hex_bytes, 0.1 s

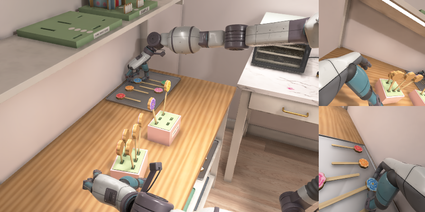R -100 779 1506, -1 100 1, -93 -1 -38, 25, tips 24 25 136, 24 91 137, 8 51 79. L -92 624 603, 11 57 81, 99 0 -13, 119, tips 21 14 152, 30 -130 154, 6 -130 154. Base. Camera 786, 2 53 85, 100 -3 0

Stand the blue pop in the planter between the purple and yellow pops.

84581276E7DE7DB80EE90800800800800800800800800800800800800800800800000800800800800800800800800800800800800
